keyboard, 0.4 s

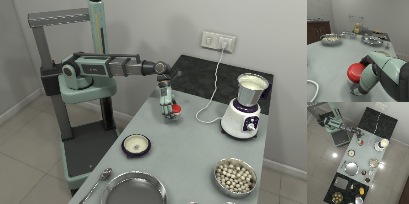R 123 852 977, 42 90 -14, -30 -1 -95, 56, tips 15 11 124, 21 82 125, 4 82 125, -12 77 122. Camera 914, 1 63 78, 100 -2 0

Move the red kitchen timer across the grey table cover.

> a14 f1 w86 q5 x15
